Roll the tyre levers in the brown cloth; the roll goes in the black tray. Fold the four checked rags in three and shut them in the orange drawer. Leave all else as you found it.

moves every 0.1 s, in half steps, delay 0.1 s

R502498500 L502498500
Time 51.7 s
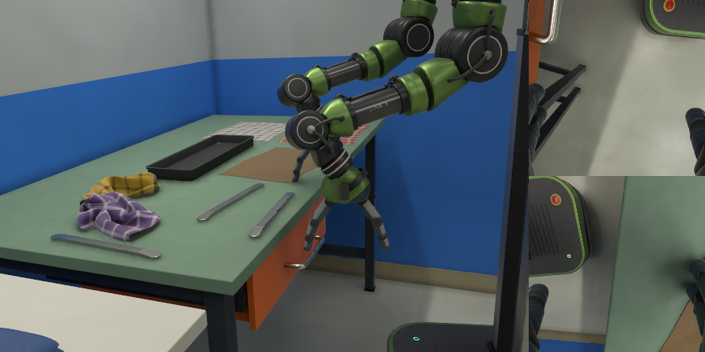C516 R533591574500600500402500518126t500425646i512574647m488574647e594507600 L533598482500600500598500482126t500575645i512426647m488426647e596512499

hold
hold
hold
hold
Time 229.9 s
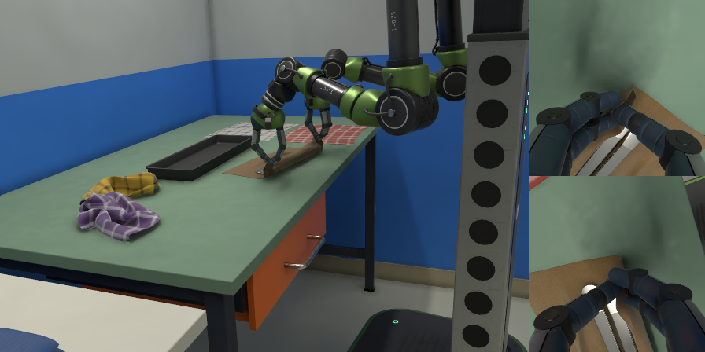C516 R538581652501600500571499430000t500496645i512501646m488509647e633541623 L499582586500600500400500509000t500505645i512495647m488494646e572541521

hold
hold
hold
hold
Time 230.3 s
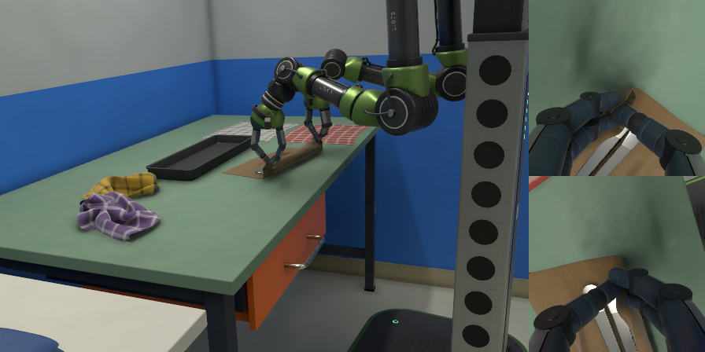C516 R538581652501600500571499430000t500496645i512501646m488509647e633541623 L498582587500600500400500509000t500505645i512495647m488494646e572541521

hold
L502498499
hold
hold
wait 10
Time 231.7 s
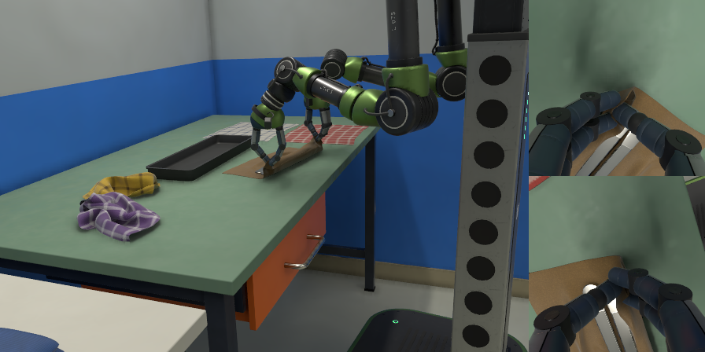C516 R538581652501600500571499430000t500496645i512501646m488510647e633541623 L498582587500600500400500509000t500505645i512495647m488494646e572541521

hold
hold
hold
hold
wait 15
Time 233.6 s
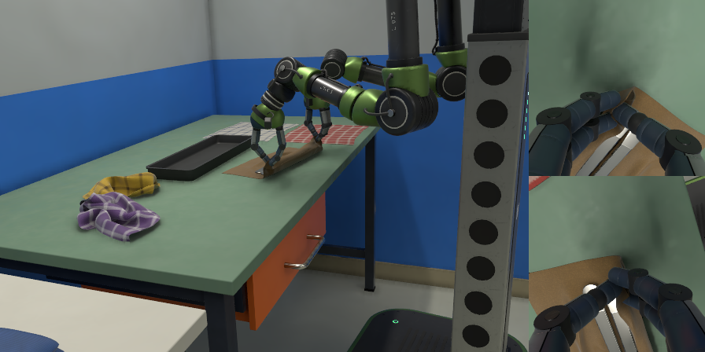C516 R538581652501600500571499430000t500496645i512501646m488510647e633541623 L498582587500600500400500509000t500505645i512495647m488494646e572541521

hold
hold
hold
hold
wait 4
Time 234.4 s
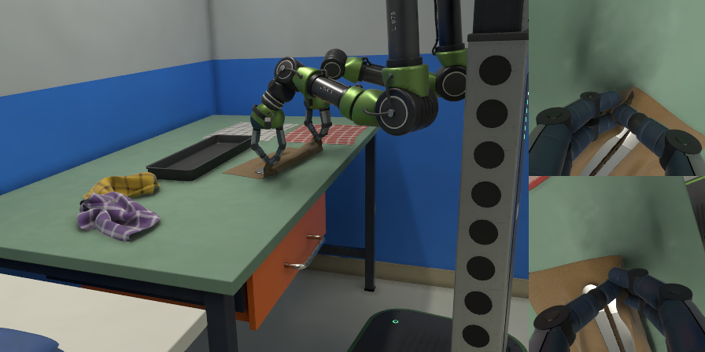C516 R538581653501600500571499430000t500496645i512501646m488510647e633541623 L498582587500600500400500509000t500505645i512495647m488494646e572541521

hold
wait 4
R502498499 L500498500
R500496500 L500496500
R498494501 L498494501
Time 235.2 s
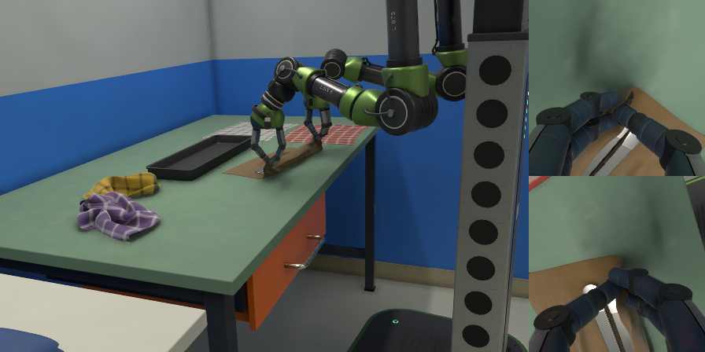C516 R538581653501600500571499430000t500496645i512501646m488510647e633541623 L498581587500600500400500509000t500505645i512495647m488494646e572541521

R495494503 L497492502
R491492505 L493488504
R490490506 L490488506
R486490508 L488488507
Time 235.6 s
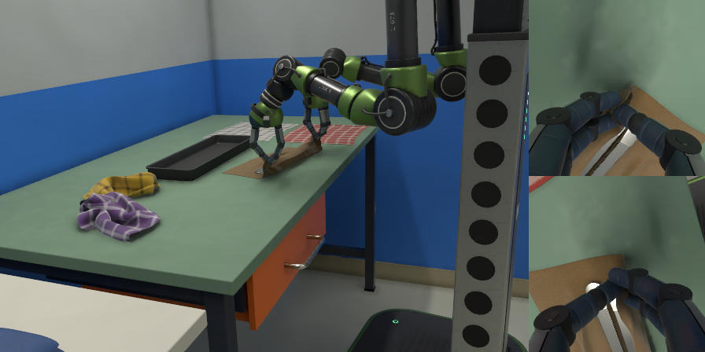C516 R537580653501600500571499430000t500496645i512501646m488510647e632541623 L497580587500600500400500509000t500505645i512495647m488494646e572541522

R485492511 L487490510
R485494511 L485492511
R485496511 L485496511
R484498509 L486498508
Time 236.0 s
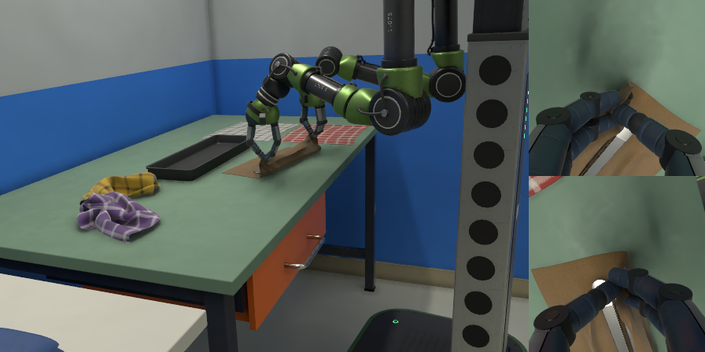C516 R534579655501600500572499430000t500496645i512501646m488510647e628541623 L495579589500600500400500509000t500505645i512495647m488494646e569542525

R484498509 L486498508
R486498508 L488498507
R488498507 L490498506
R491500505 L493500504
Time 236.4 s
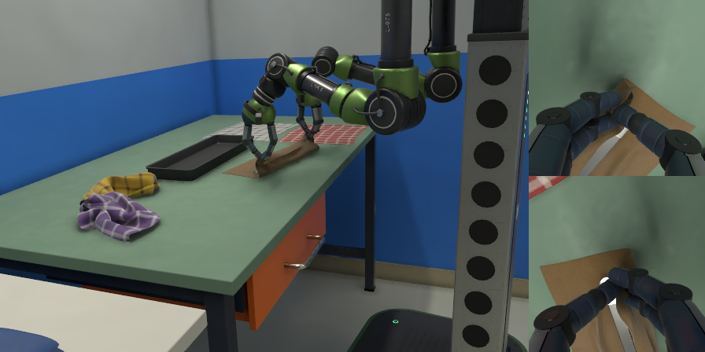C516 R532579656501600500571499430000t500496645i512501646m488510647e626542624 L493579590500600500400500509000t500505645i512495647m488494646e568542527

R495500503 L495498503
hold
hold
hold
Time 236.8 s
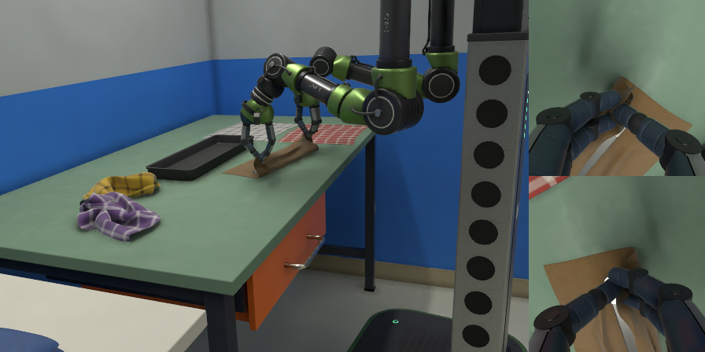C516 R531579657501600500571499430000t500496645i512501646m488510647e625542624 L492579591500600500400500509000t500505645i512495647m488494646e567542528

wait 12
R500498500 L500500500499500498500
R498500501499500498500 L498500501
R495500503497500495500 L495502503497500495500
R491502505496500493500 L493504504496500493500
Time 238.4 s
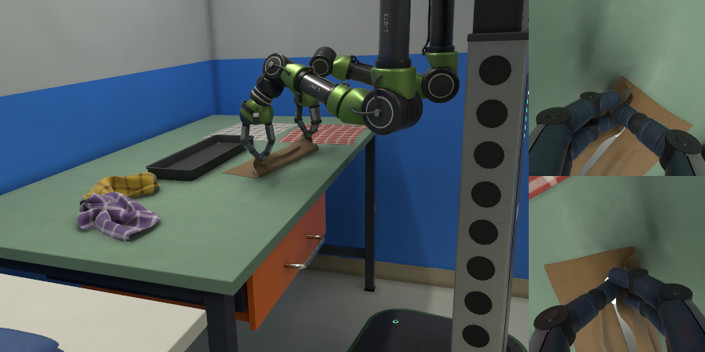C516 R530579657501600500571499430000t500496645i512501646m488510647e624542624 L491579591501600500400501509000t500505645i512495647m488494646e566542528

R489504509494500490500 L488506507494500490500
R487508510495500487500 L484506509492500486500
R485508511494500485500 L484506512491500484500
R484510509491500484500 L484508512490500483500
